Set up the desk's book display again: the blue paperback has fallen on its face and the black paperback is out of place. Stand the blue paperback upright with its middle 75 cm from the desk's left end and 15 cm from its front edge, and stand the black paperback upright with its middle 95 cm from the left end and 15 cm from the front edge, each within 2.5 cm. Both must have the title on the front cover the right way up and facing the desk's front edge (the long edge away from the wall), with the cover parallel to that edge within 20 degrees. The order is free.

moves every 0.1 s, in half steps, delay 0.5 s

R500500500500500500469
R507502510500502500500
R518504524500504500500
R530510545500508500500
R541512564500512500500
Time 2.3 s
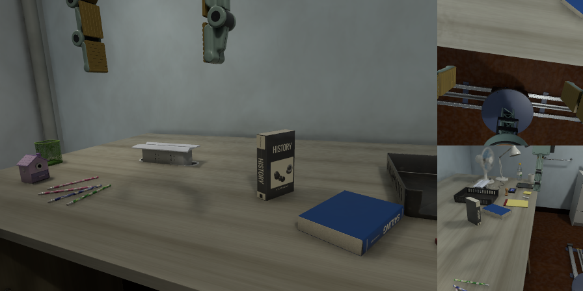C512 R479492340500600500590500457176e454314272

R554516582500514500500
R564518597502516499500
R571520602502518499500
R569520603503518498500
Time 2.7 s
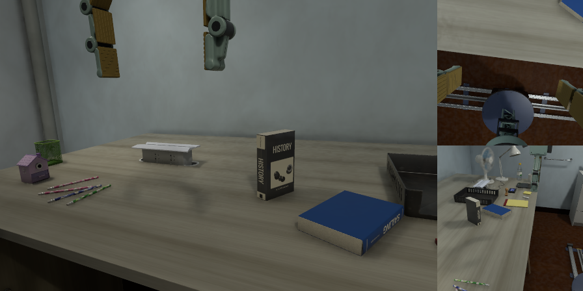C512 R482492346500600500589500454148e457316276

R569520603503516498500
R569520603505516496500
R572522604505518496500
R569520603505518496500
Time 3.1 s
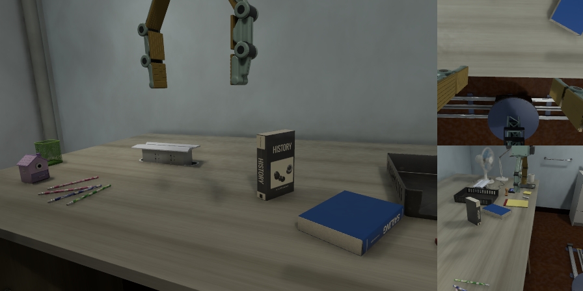C512 R496496365499600498583500444145e466326291

R570520605505518496500
R570520605505518496500
R570520605505518496500
R569522603505518496500
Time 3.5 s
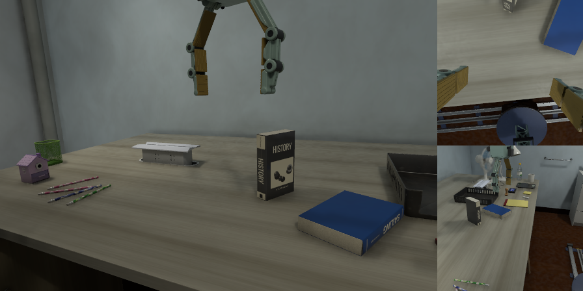C512 R511500387499600498575500434145e476340306

R561528592506514495500
R547540572506510495500
R529546543508508497500
R512546521
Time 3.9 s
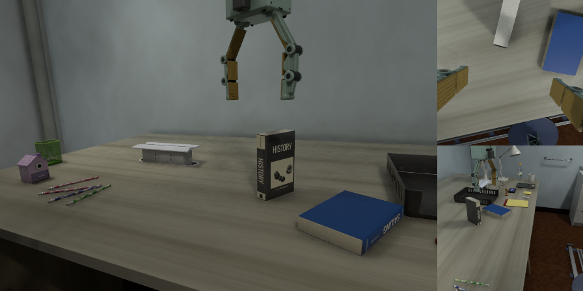C512 R527504410498600497565499424145e485358321

R504530505
R498512501
R500502500
hold
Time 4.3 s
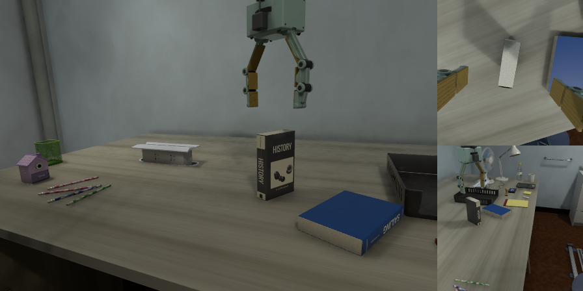C512 R537512425499600498558499418145e492376331

hold
R500508500
R500522500
R500540500
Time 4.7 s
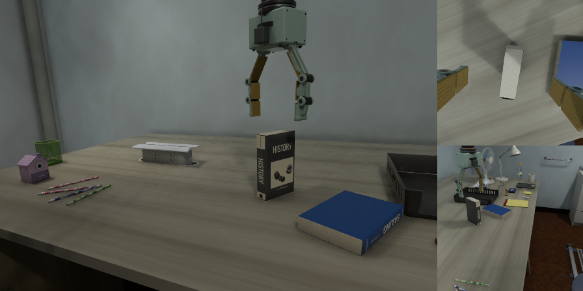C512 R538516426500600500557500418145e492377332

R500554500
R500556500
R500548500
R499536498
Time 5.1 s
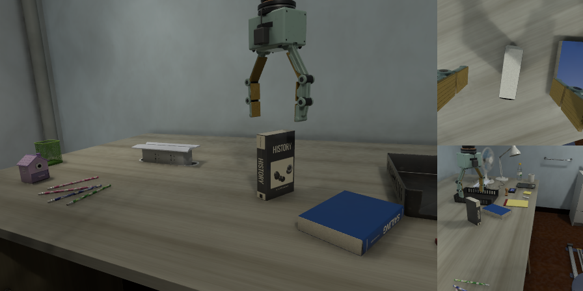C512 R538518426500600501557500418145e493377332

R500526500
R500514500
hold
hold
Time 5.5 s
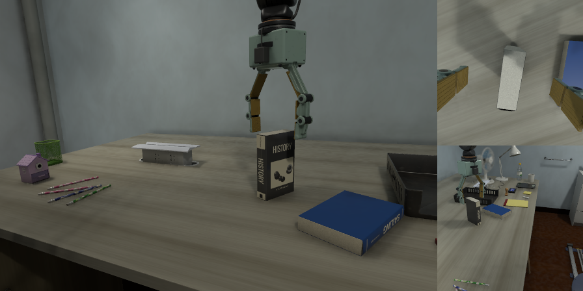C512 R538530426500600500557500418145e494383335

R500500500500500500460
R500500500500500500460
R500500500500500500460
R500500500500500500460
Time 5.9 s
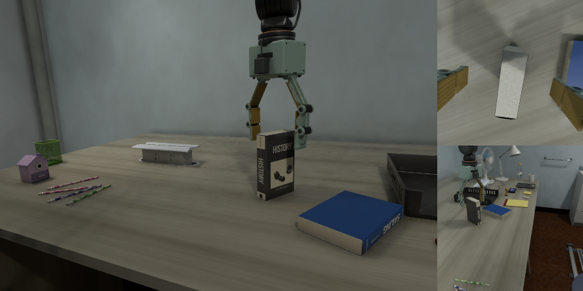C512 R538534426500600500557500418145e495385336

R500500500500500500460
R500500500500500500460
R500500500500500500460
R500500500500500500460
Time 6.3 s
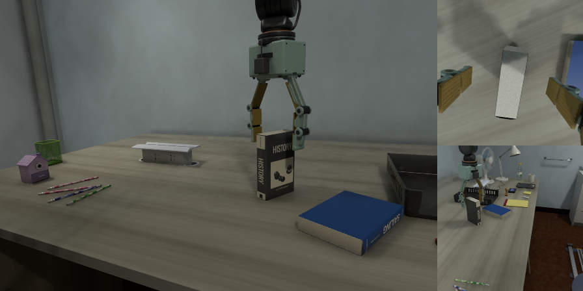C512 R538534426500600500557500418119e494385336

R500500500500500500460
hold
hold
hold
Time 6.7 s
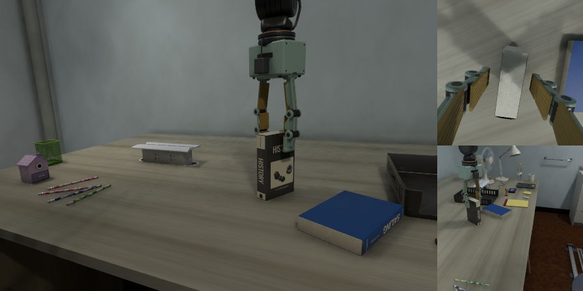C512 R538534426500600500557500418062e494385336

hold
R500492500
R500478500
R494458495500504500500
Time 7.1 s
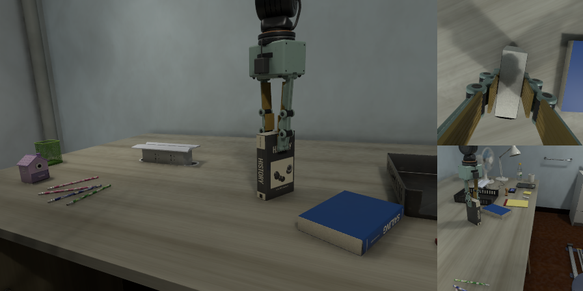C512 R538534426500600501557501418035e495385336

R483442487500508500500
R457448467499522498500
R424470446497540500500
R403490430498548501500
R399498425497550502500
R399500425495552504500
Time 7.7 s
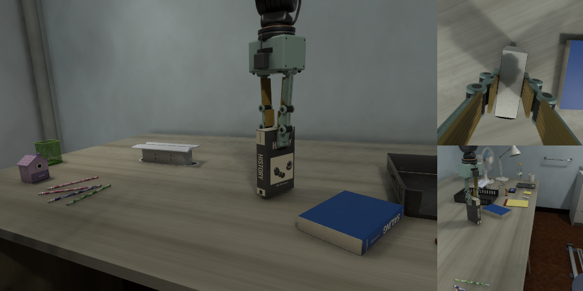C512 R537528425500600501556501417035e493379333

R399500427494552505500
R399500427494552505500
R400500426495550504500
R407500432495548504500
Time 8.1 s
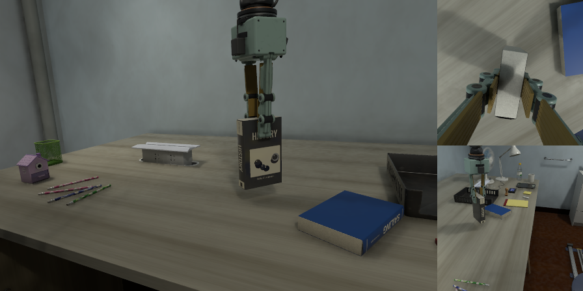C512 R520523413502600503529502404035e481362326

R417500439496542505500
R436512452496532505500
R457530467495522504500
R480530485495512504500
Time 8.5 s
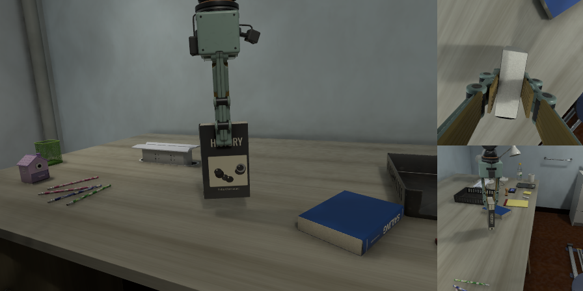C512 R498523397502600502489502401035e469350319

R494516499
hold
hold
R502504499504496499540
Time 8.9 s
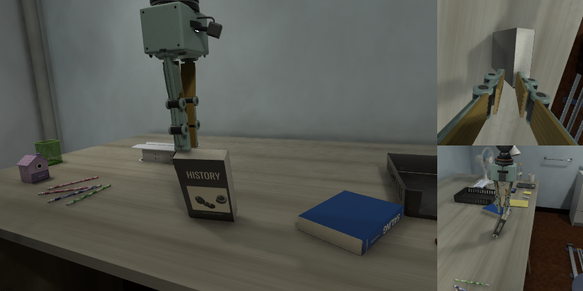C512 R481524385502600502461502408022e461345317

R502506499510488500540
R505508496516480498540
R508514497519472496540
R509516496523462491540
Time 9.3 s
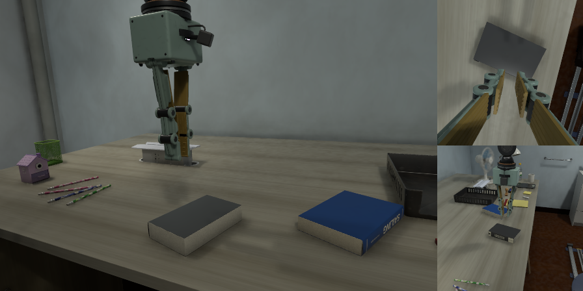C512 R479527384501600500458500409022e461346318

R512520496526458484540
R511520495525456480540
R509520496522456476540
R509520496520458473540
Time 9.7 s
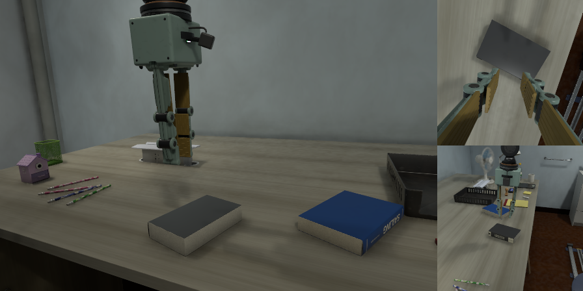C512 R480529383501600509469509405056e462344316

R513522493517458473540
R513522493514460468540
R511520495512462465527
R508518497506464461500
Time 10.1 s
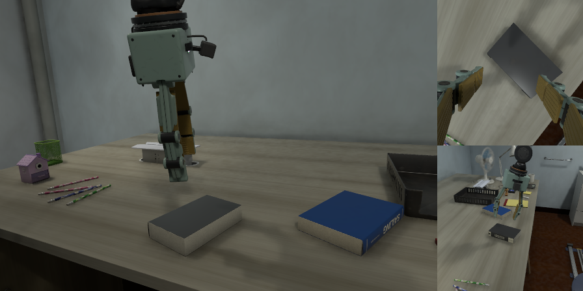C512 R482533383508596528503528404114e463344315

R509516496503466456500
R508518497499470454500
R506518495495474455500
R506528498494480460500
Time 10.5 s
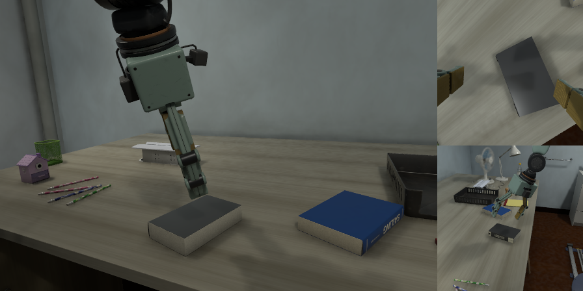C512 R485538382517589543539534415171e463349320

R503540498494486467500
R500546500495492479500
R498542501
R497526500
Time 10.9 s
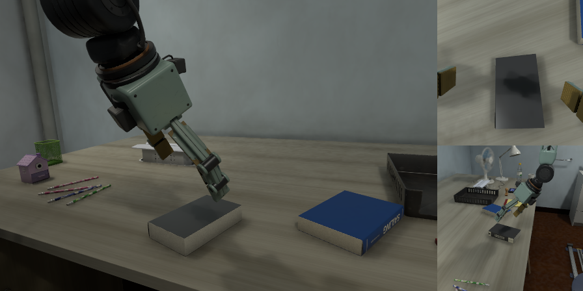C512 R487541381531581550569518430176e457357329

hold
hold
hold
R500510500
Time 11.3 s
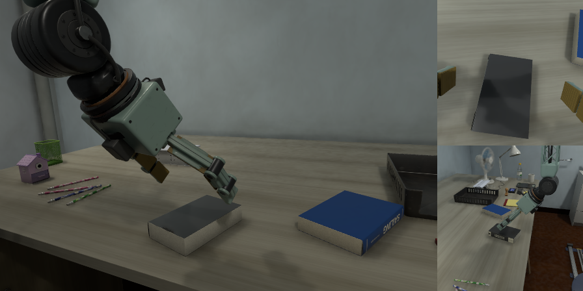C512 R487549380541576551578500437176e453368339

R498522501500502500500
R495534504
R491538501500504500500
R494538499
